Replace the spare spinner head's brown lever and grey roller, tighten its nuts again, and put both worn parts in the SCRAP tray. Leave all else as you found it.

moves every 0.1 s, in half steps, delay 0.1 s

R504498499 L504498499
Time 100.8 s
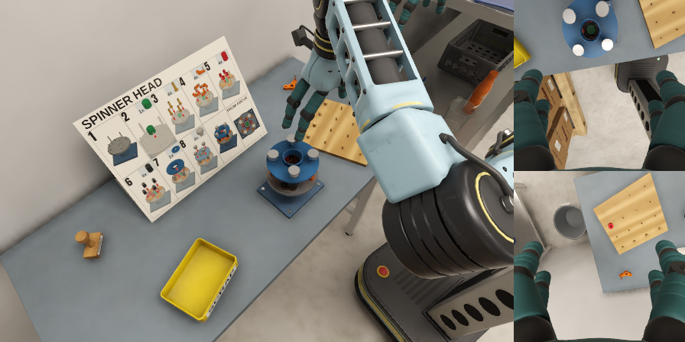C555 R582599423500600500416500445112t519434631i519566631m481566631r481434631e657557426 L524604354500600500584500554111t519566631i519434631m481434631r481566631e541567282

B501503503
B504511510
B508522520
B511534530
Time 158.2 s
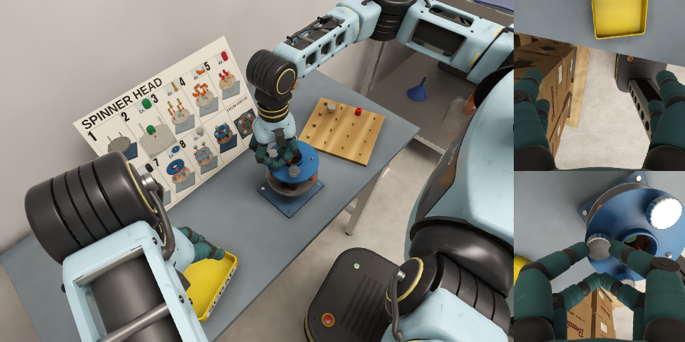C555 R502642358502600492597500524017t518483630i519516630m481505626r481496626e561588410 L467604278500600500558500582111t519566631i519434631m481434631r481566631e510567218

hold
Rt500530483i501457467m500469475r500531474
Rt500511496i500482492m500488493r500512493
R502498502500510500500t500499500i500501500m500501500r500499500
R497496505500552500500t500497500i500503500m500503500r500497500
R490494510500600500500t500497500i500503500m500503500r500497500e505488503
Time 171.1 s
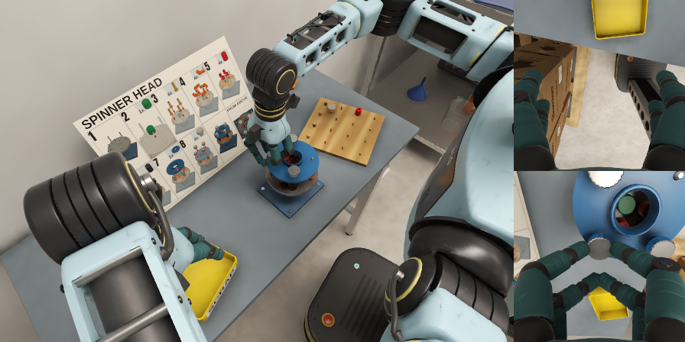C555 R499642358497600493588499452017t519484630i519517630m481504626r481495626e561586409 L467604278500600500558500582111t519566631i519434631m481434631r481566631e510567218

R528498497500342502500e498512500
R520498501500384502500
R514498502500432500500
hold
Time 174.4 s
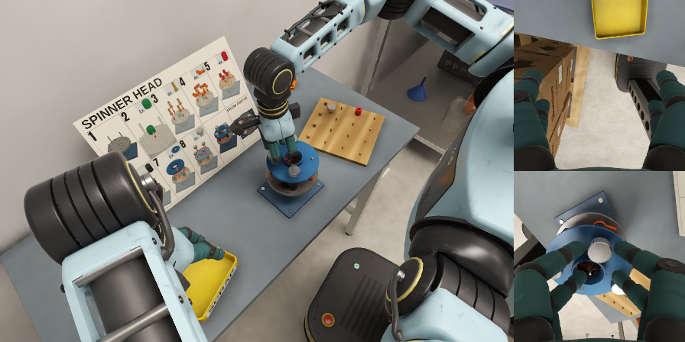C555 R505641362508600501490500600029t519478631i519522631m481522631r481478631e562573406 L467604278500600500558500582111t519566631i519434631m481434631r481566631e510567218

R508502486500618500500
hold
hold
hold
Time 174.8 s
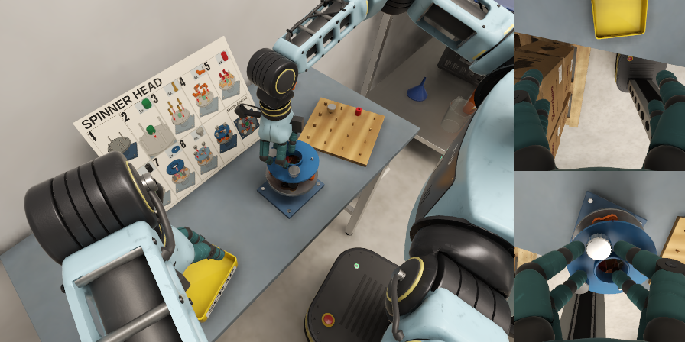C555 R505642360508600497540500592029t519478631i519522631m481522631r481478631e563571405 L467604278500600500558500582111t519566631i519434631m481434631r481566631e510567218

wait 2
R504498499t500505500i500496500m500496500r500505500
R504498499500498500500
Rt500505500m500496500r500505500
R502498502500488500500t500499500i500496500m500496500r500504500
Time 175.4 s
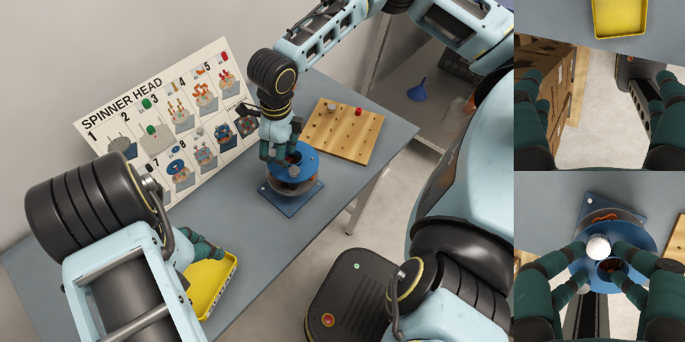C555 R505641360508600497540500591023t519481631i519520631m481519631r481481631e563571405 L467604278500600500558500582111t519566631i519434631m481434631r481566631e510567218

R506500509500448500500t500499500i500496500m500496500
R505500515500400500500t500507497i500492497m500492497r500508497
R504500522500362502500t500514495i500483493m500484493r500517493e497516505
R498498523500342500500t500519492i500476488m500478489r500523488e496516503
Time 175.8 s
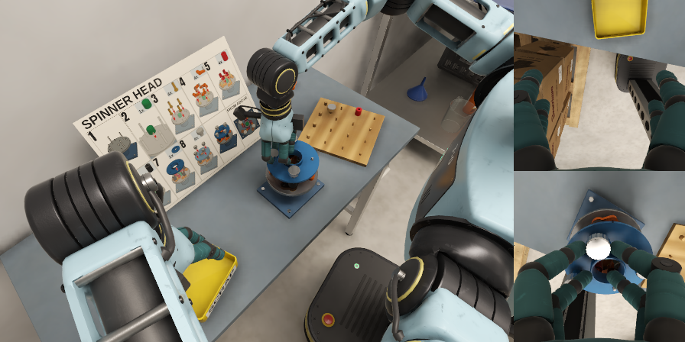C555 R506641362508600499511500599020t519481631i519518631m481514630r481487630e562573406 L467604278500600500558500582111t519566631i519434631m481434631r481566631e510567218

R494498523500336500500t500517493m500483491r500518490e499514504
R490498522500334500500t500517493i500476489m500487494r500513493e497518505
R485498519500334500500t500517494m500488494e499514504
R482498513500334500500e496516503
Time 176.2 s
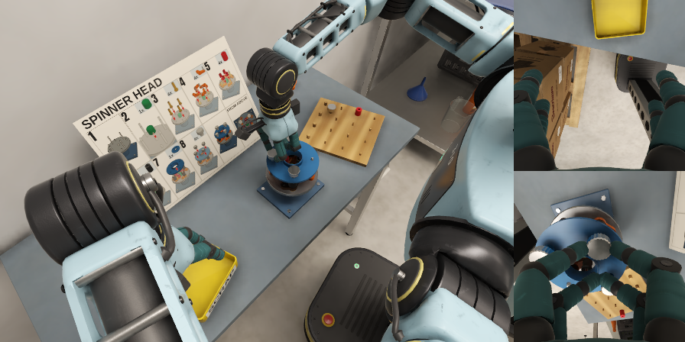C555 R504642365506600506431500573018t519483630i519517630m481506626r481495626e562575407 L467604278500600500558500582111t519566631i519434631m481434631r481566631e510567218

R479498508500334500500e496516503
R478498504500334500500e496516503
R477498498500332500500e499518504
R480498491500332502500e499516504
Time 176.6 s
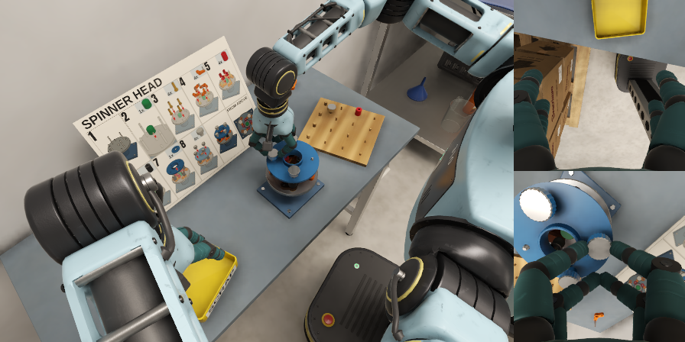C555 R501641367500600508400501493018t519483630i519517630m481506627r481495627e562578408 L467604278500600500558500582111t519566631i519434631m481434631r481566631e510567218

R482498487500332502500e499518504
R485498482500334500500e499518504
R490498479500334500500e496520503
R494498477500334500500e496520503
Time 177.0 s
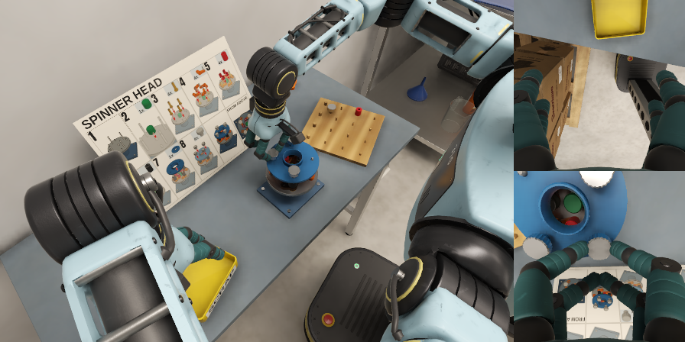C555 R497641365494600505443500418018t519483630i519517630m481506627r481495627e562580408 L467604278500600500558500582111t519566631i519434631m481434631r481566631e510567218

R500498476500334500500e499522504
R506498477500334500500e499522504
R512498478500332500500e498518502
R517498479500332500500e498520502
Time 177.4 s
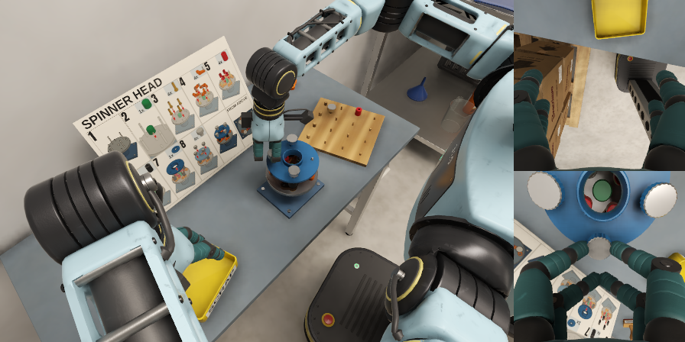C555 R497641361493600498528500404018t519483630i519517630m481506627r481495627e562583409 L467604278500600500558500582111t519566631i519434631m481434631r481566631e510567218

R521498482498332500500e501518504
R524498488498334500500e501518504
R527498491500334500500e498516500
R526498498500342500500e500514502
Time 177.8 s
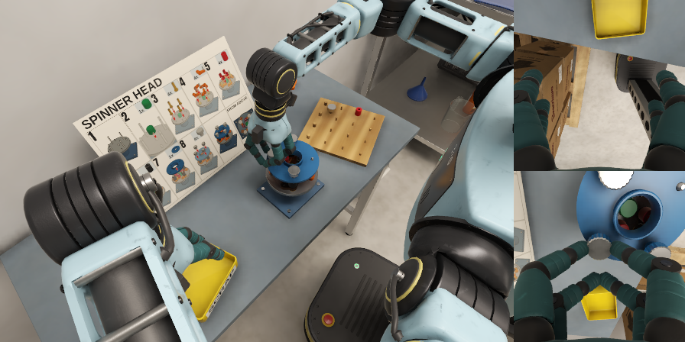C555 R499641358497600492593500462018t519483630i519517630m481506627r481495627e562586410 L467604278500600500558500582111t519566631i519434631m481434631r481566631e510567218

R520494499500382500500
R513492502
R508492501
R504494501
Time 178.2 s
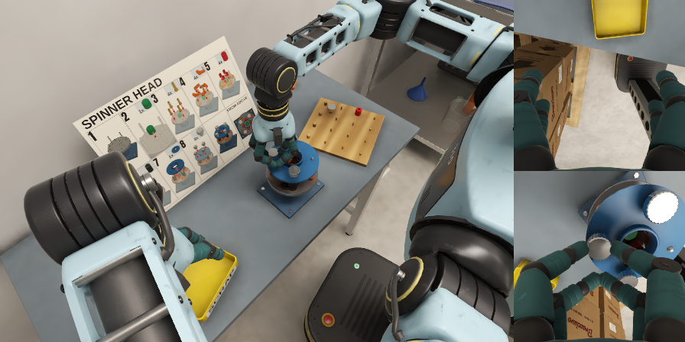C555 R502641358502600492598500522018t519483630i519517630m481506627r481495627e561587409 L467604278500600500558500582111t519566631i519434631m481434631r481566631e510567218

hold
hold
hold
R504492501
R507486503500502502500
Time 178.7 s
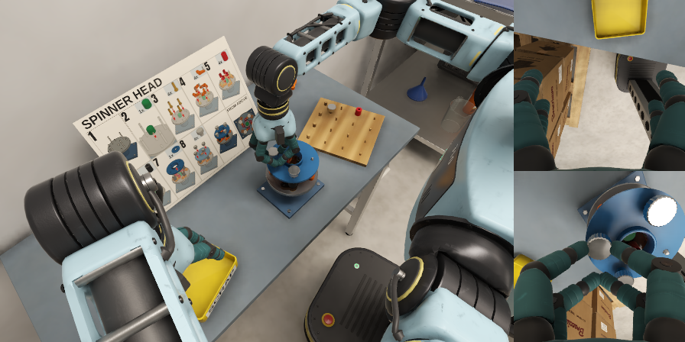C555 R502640358502600492597500524018t519483630i519517630m481506627r481495627e561587409 L467604278500600500558500582111t519566631i519434631m481434631r481566631e510567218

R515472514500518502500
R525460528500540500500
R546456553500574500500
R564462576500606500500i501475488e579476570
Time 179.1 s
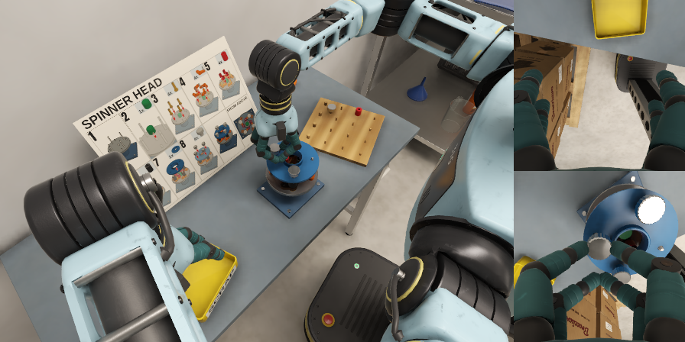C555 R504636360501600492599500512018t519483630i519517630m481506627r481495627e565585413 L467604278500600500558500582111t519566631i519434631m481434631r481566631e510567218

R582480597500632500500e603478582
R592498612500648498500e620488583
R596520619498654498500e631498577
R596540621500658498500e633510566
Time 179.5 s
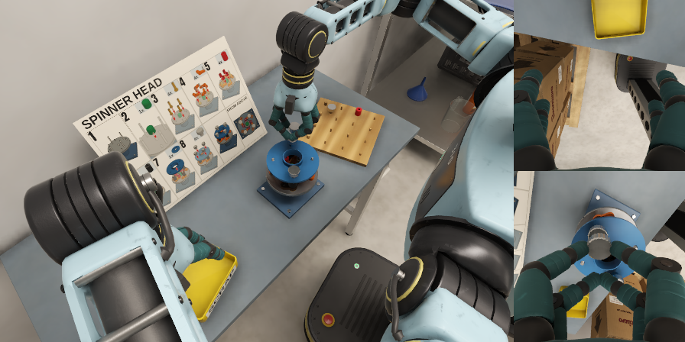C555 R516633374495600493585501447018t519483630i519517630m481506627r481495627e582582426 L467604278500600500558500582111t519566631i519434631m481434631r481566631e510567218

R596564619500658498500e631524554
R595580617500658498500e629530543
R597592615500658498500e625538531
R601598612500658498500e625540521
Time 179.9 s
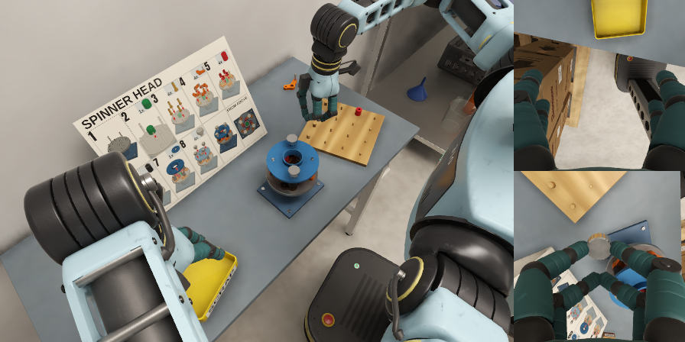C555 R530643393491600499517500401018t519483630i519517630m481506627r481495627e603586433 L467604278500600500558500582111t519566631i519434631m481434631r481566631e510567218

R600598607500652498500e620542512
R598590599500644498500e608540502
R583574579500618498500e589530497
R565556558502588498500e564520495
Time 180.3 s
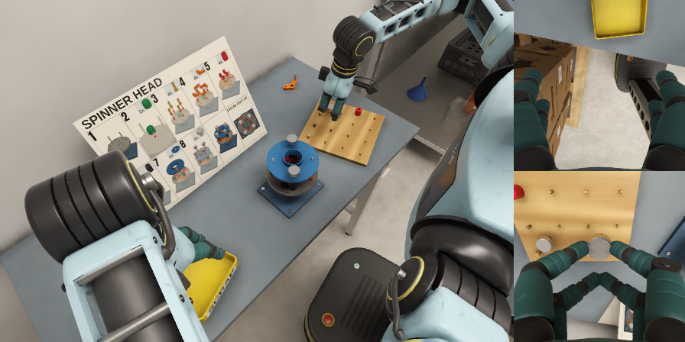C555 R545658410493600504440499420018t519483630i519517630m481506627r481495627e621593434 L467603278500600500558500582111t519566631i519434631m481434631r481566631e510567218

R538532534502552500500
R521516515502526500500
R507504505
hold
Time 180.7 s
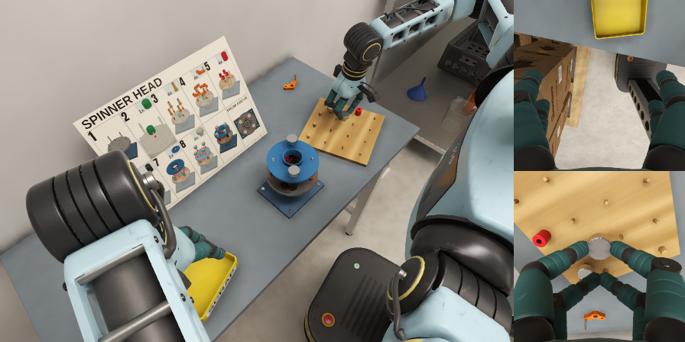C555 R551663415495600506419500441018t519483630i519517630m481506627r481495627e626594434 L467604278500600500558500582111t519566631i519434631m481434631r481566631e510567218

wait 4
R502498498
hold
hold
R502506498
R502516500
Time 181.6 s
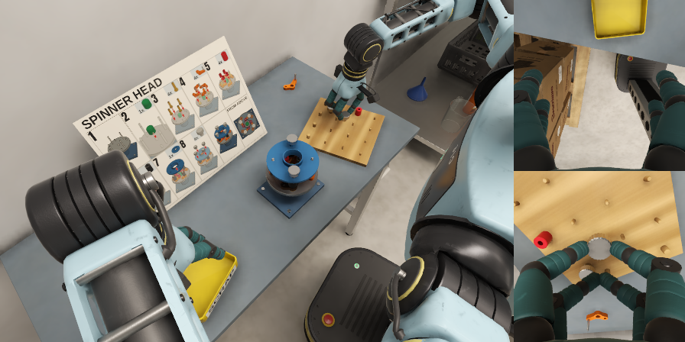C555 R551663415495600507419500442018t519483630i519517630m481506627r481495627e626594434 L467604278500600500558500582111t519566631i519434631m481434631r481566631e510567218

R504534499
R504548499
R504548499
R502538500
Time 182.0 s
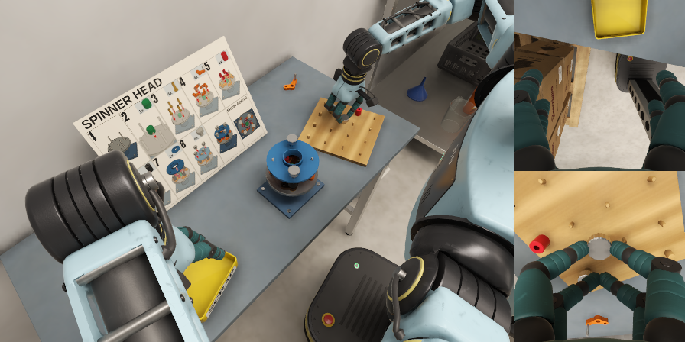C555 R551668415495600507419500442018t519483630i519517630m481506627r481495627e625596434 L467604278500600500558500582111t519566631i519434631m481434631r481566631e510567218

hold
R502510500
hold
hold
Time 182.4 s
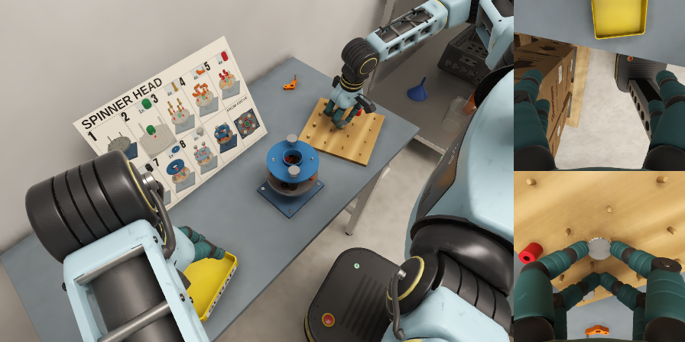C555 R551672415495600507419500442018t519483630i519517630m481506627r481495627e624597434 L467604278500600500558500582111t519566631i519434631m481434631r481566631e510567218

hold
Rt500512496i501480492m500491496r500510496
Rt500504499i500493498m500497499r500503499
Rt500499500i500501500m500501500r500499500
Rt500497500i500503500m500503500r500497500
Rt500495500i500505500m500505500r500495500
R502498500t500493500i500507500m500511502r500488502
R502494500t500496500i500505500m500512503r500487503
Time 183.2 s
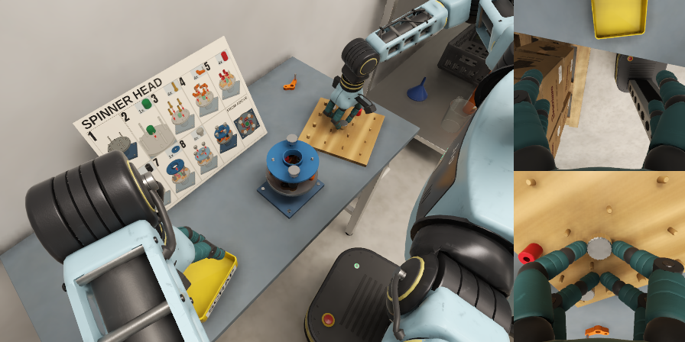C555 R551672415495600507419500442024t519480631i519520631m481509627r481492627e624597434 L467604278500600500558500582111t519566631i519434631m481434631r481566631e510567218

R502484498500502500500i500502500m500511503r500488503
R499466496500510500500m500508502r500492502
R492448489500524500500i500499500r500495501
R480432477500554500500m500503501
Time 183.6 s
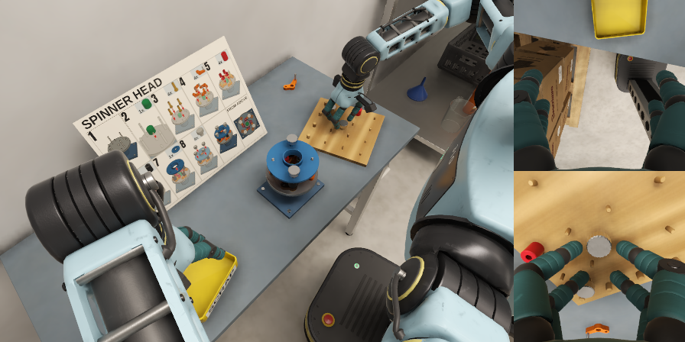C555 R551670415496600507417500444033t519476631i519525631m481521630r481479630e624596434 L467604278500600500558500582111t519566631i519434631m481434631r481566631e510567218

R467422461500584500500e444472504
R454418443500616500500e417468504
R445418430500638500500e398464499
R442418421500652500500e387464491
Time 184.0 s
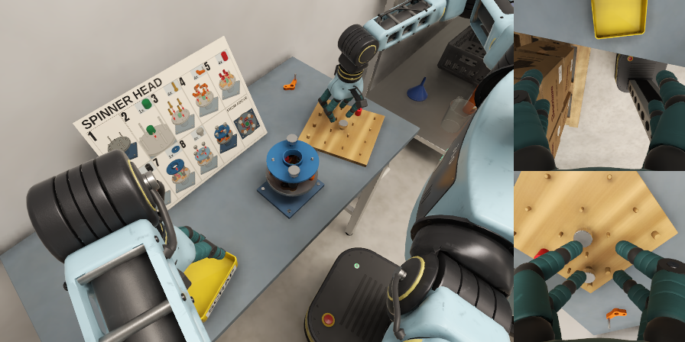C555 R546658409499600508401500485032t519476631i519524631m481524631r481477631e614591435 L467604278500600500558500582111t519566631i519434631m481434631r481566631e510567218

R440420413500658500500e388464485
R439420407500660500500e386462475
R434422402500660500500e387462467
R430428399500660500500e387460457
